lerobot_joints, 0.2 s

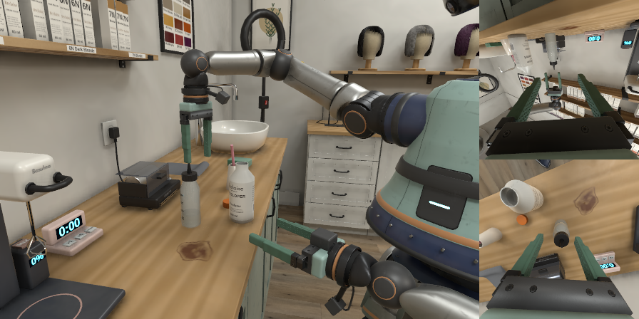R joints -20 116 19 89 114 -88 76, 398 -476 205, 0 0 -100, 93 37 -1, 64. L joints 44 18 -79 101 -152 2 -161, 380 -193 110, 23 -97 0, 97 23 0, 76. Torso joints 369. Camera 730 231 411, -53 -81 -27, -84 55 1
{"right_j1.pos": -20.1, "right_j2.pos": 116.2, "right_j3.pos": 19.2, "right_j4.pos": 89.0, "right_j5.pos": 114.3, "right_j6.pos": -88.1, "right_j7.pos": 76.0, "right_grip.pos": 80, "left_j1.pos": 44.0, "left_j2.pos": 18.0, "left_j3.pos": -79.2, "left_j4.pos": 100.7, "left_j5.pos": -152.0, "left_j6.pos": 2.4, "left_j7.pos": -161.4, "left_grip.pos": 95, "t1.pos": 368.8}

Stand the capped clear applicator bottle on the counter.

{"right_j1.pos": -13.2, "right_j2.pos": 113.5, "right_j3.pos": 17.0, "right_j4.pos": 97.0, "right_j5.pos": 112.9, "right_j6.pos": -90.4, "right_j7.pos": 81.6, "right_grip.pos": 80, "left_j1.pos": 44.0, "left_j2.pos": 18.0, "left_j3.pos": -79.2, "left_j4.pos": 100.7, "left_j5.pos": -152.0, "left_j6.pos": 2.4, "left_j7.pos": -161.4, "left_grip.pos": 95, "t1.pos": 368.8}
